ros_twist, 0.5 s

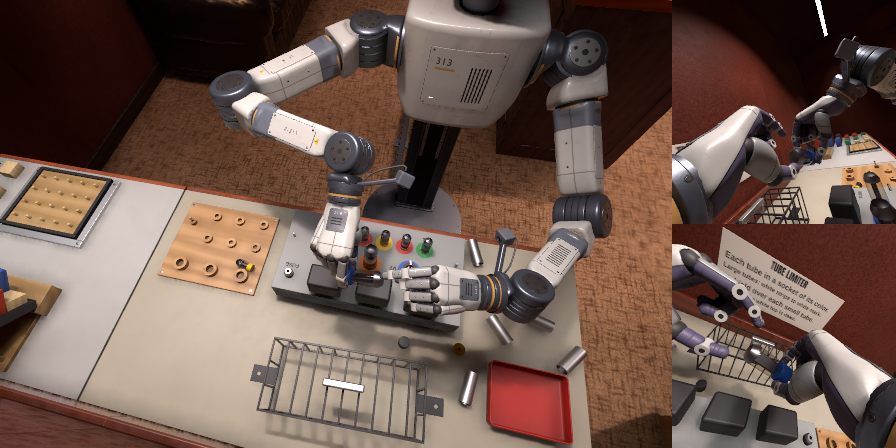R 615 -158 230, 33 16 -93, 94 -15 31, 15, tips 15 26 124, 15 68 125, 7 45 62, -10 43 56, -22 42 51. L 617 -73 267, 0 -90 -43, -30 41 -86, 30, tips 15 -15 124, 15 -78 125, 7 -43 74, -10 -40 66, -22 -39 60. Base. Camera 837 -103 854, -45 -14 -88, -23 97 -4

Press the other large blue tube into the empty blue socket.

right_twist: {linear: {x: -0.044, y: 0.044, z: 0.000}, angular: {x: 0.28, y: 0.76, z: 0.48}}
right_gripper: {position: 0.000}
right_thumb: {thumb_x: 0.000, thumb_y: 0.000, thumb_z: 0.000}
right_index: {index_x: 0.000, index_y: 0.000, index_z: 0.000}
right_middle: {middle_x: 0.000, middle_y: 0.000, middle_z: 0.000}
right_ring: {ring_x: 0.000, ring_y: 0.000, ring_z: 0.000}
right_little: {little_x: 0.000, little_y: 0.000, little_z: 0.000}
left_twist: {linear: {x: -0.046, y: 0.036, z: 0.025}, angular: {x: 0.16, y: -0.88, z: -0.46}}
left_gripper: {position: 0.030}
left_thumb: {thumb_x: 0.000, thumb_y: 0.000, thumb_z: 0.000}
left_index: {index_x: 0.000, index_y: 0.000, index_z: 0.000}
left_middle: {middle_x: 0.000, middle_y: 0.000, middle_z: 0.000}
left_ring: {ring_x: 0.000, ring_y: 0.000, ring_z: 0.000}
left_little: {little_x: 0.000, little_y: 0.000, little_z: 0.000}
cmd_vel: {linear: {x: 0.000, y: 0.000}, angular: {z: 0.000}}
